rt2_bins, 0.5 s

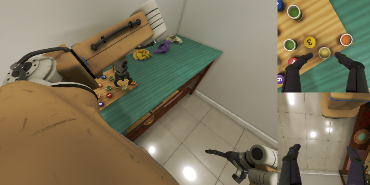R 407 -199 -24, 0 0 -100, 0 100 0, 126, tips 0 -74 146, 0 74 147. L 323 504 66, 10 19 -98, 87 -48 0, 59, tips 0 38 146, 0 -38 146. Base. Head 48 51. Camera 70 58 598, 42 47 -78, 74 -67 0

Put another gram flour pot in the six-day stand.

0 128 128 128 128 128 128 0 128 128 128 128 128 128 130 128 105 128 128 128 170 128 120 128 128 135 128 128 128 128 128 128
